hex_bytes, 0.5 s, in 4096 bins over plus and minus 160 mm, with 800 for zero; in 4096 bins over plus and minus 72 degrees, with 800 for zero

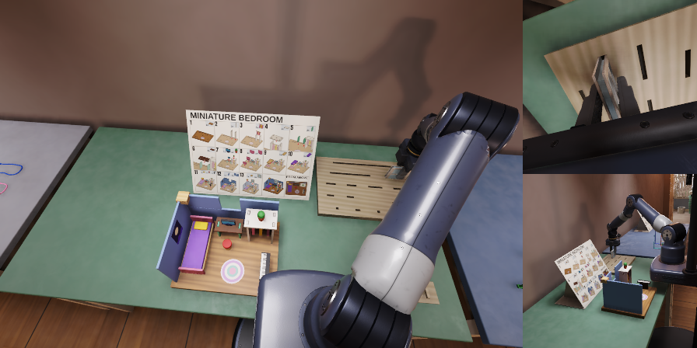R 500 733 516, 0 100 0, -10 0 -100, 23. Base. Head 5 55. Camera 787, 0 82 57, 100 0 0

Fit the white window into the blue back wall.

7FD8027D6800800800FFF800800800800800
